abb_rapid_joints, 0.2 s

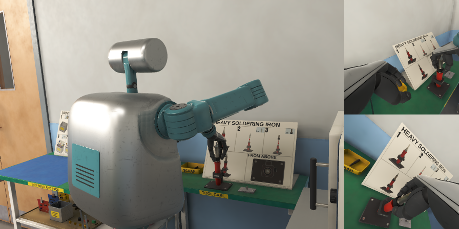R joints 108 16 -114 112 -126 75 -71, 476 -33 138, 1 -1 -100, 100 -4 1, 26, tips 15 26 124, 21 68 125, 4 67 125. L joints 67 74 -68 142 46 -52 87, 416 169 202, 7 -50 -86, -100 0 -8, 27, tips 15 -26 125, 21 -68 125, 4 -68 125. Torso joints 316. Base. Camera -626 -941 586, 67 72 -17, 72 -69 -7
T_ROB_R: MoveAbsJ [108.2,16.2,-114.3,112.3,-126.0,74.9,-71.5], vmax, fine, tool0;
T_ROB_R: g_MoveTo 26.3;
T_ROB_R: Set_thumb [14.9,25.8,124.4];
T_ROB_R: Set_index [21.3,67.6,125.3];
T_ROB_R: Set_middle [3.8,66.6,124.9];
T_ROB_L: MoveAbsJ [66.6,74.3,-68.0,142.3,45.8,-52.4,86.5], vmax, fine, tool0;
T_ROB_L: g_MoveTo 26.7;
T_ROB_L: Set_thumb [15.1,-26.1,124.5];
T_ROB_L: Set_index [20.8,-68.0,125.3];
T_ROB_L: Set_middle [4.2,-67.6,124.9];
Set_torso [316.4];
Set_base [0.0,0.0,0.0];

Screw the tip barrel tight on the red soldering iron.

T_ROB_R: MoveAbsJ [108.5,18.2,-115.0,113.4,-127.7,70.5,-76.5], vmax, fine, tool0;
T_ROB_R: g_MoveTo 18.1;
T_ROB_R: Set_thumb [14.9,30.2,124.4];
T_ROB_R: Set_index [21.3,62.8,125.3];
T_ROB_R: Set_middle [3.8,62.3,124.9];
T_ROB_L: g_MoveTo 27.1;
T_ROB_L: Set_thumb [15.2,-26.6,124.5];
T_ROB_L: Set_index [20.8,-68.2,125.3];
T_ROB_L: Set_middle [4.1,-67.5,124.9];
Set_base [0.0,-0.1,0.0];
